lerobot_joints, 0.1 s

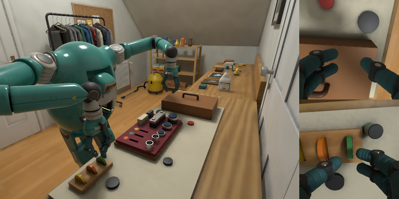R joints 64 79 -60 130 83 -83 -24, 345 -260 93, 0 0 -100, 1 100 0, 20, tips 0 -19 146, 12 18 146, -12 18 146. L joints 81 91 -71 121 -83 81 -131, 382 328 166, 1 0 -100, -100 -1 -1, 30, tips 0 24 145, 12 -23 147, -12 -23 147. Torso joints 475. Base. Camera 775 -608 508, -47 80 -37, 87 50 -2
{"right_j1.pos": 63.9, "right_j2.pos": 78.6, "right_j3.pos": -59.8, "right_j4.pos": 129.9, "right_j5.pos": 82.8, "right_j6.pos": -83.1, "right_j7.pos": -23.5, "right_grip.pos": 16, "right_thumb_x.pos": 0.0, "right_thumb_y.pos": -19.0, "right_thumb_z.pos": 146.0, "right_index_x.pos": 11.5, "right_index_y.pos": 17.5, "right_index_z.pos": 146.4, "right_middle_x.pos": -11.5, "right_middle_y.pos": 18.0, "right_middle_z.pos": 146.4, "left_j1.pos": 81.3, "left_j2.pos": 91.3, "left_j3.pos": -70.8, "left_j4.pos": 121.1, "left_j5.pos": -82.8, "left_j6.pos": 80.7, "left_j7.pos": -131.0, "left_grip.pos": 24, "left_thumb_x.pos": 0.0, "left_thumb_y.pos": 24.4, "left_thumb_z.pos": 145.5, "left_index_x.pos": 11.5, "left_index_y.pos": -23.3, "left_index_z.pos": 146.7, "left_middle_x.pos": -11.5, "left_middle_y.pos": -23.1, "left_middle_z.pos": 146.6, "t1.pos": 474.7, "forward.pos": 0.0, "left.pos": 0.0, "turn_left.pos": 0.0}

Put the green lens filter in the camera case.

{"right_j1.pos": 63.2, "right_j2.pos": 78.3, "right_j3.pos": -60.3, "right_j4.pos": 129.8, "right_j5.pos": 81.8, "right_j6.pos": -82.6, "right_j7.pos": -23.4, "right_grip.pos": 16, "right_thumb_x.pos": 0.0, "right_thumb_y.pos": -19.0, "right_thumb_z.pos": 146.1, "right_index_x.pos": 11.5, "right_index_y.pos": 17.9, "right_index_z.pos": 146.5, "right_middle_x.pos": -11.5, "right_middle_y.pos": 18.1, "right_middle_z.pos": 146.4, "left_j1.pos": 81.4, "left_j2.pos": 91.0, "left_j3.pos": -70.8, "left_j4.pos": 120.6, "left_j5.pos": -82.4, "left_j6.pos": 81.1, "left_j7.pos": -131.2, "left_grip.pos": 24, "left_thumb_x.pos": 0.0, "left_thumb_y.pos": 24.2, "left_thumb_z.pos": 145.4, "left_index_x.pos": 11.5, "left_index_y.pos": -23.5, "left_index_z.pos": 146.6, "left_middle_x.pos": -11.5, "left_middle_y.pos": -22.5, "left_middle_z.pos": 146.6, "t1.pos": 474.6, "forward.pos": 0.0, "left.pos": 0.2, "turn_left.pos": 0.0}
